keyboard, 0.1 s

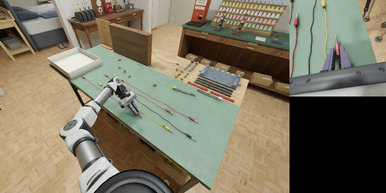R -53 629 490, 57 70 -42, -59 0 -81, 14. Base. Head -12 45. Camera 663, 0 71 71, 100 0 0

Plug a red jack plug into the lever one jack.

> d2 r26 s1 q1 x14
